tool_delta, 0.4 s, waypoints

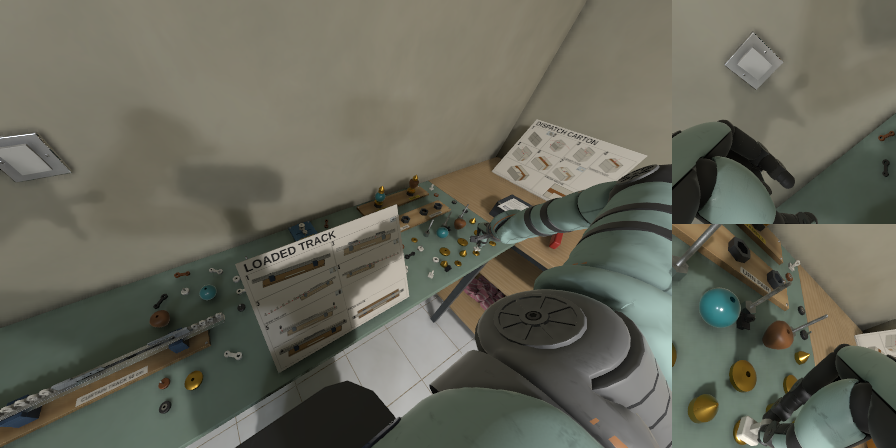R 513 567 499, 21 98 -2, 21 -2 98, 0, tips 12 31 104, 15 41 105, 5 36 57. L -442 219 126, 0 100 0, 60 0 -80, 14, tips 13 -21 104, 13 -58 105, 6 -37 62. Base. Head -30 41. Camera 646, 3 70 71, 100 -4 0

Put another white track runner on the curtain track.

R524473374499503493500t502509497i501493497m500500498 L500500500500500500499t500500500i500501500m500500500 B500500500 E500500
